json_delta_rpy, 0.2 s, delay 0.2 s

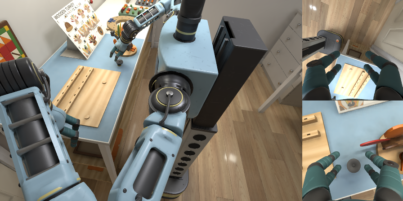R 401 -382 859, 45 -13 -88, -26 -96 0, 58, tips 19 -37 131, 19 37 131, -19 37 131, -19 -37 131. L 352 306 1039, 0 0 -100, 94 35 0, 58, tips 19 37 131, 19 -37 131, -19 -37 131, -19 36 131. Base. Camera 105 484 1468, 3 -66 -75, -99 -14 8

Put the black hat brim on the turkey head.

{"right": {"position": {"x": -2.3, "y": -2.4, "z": -14.8}, "grip": 0.53}}
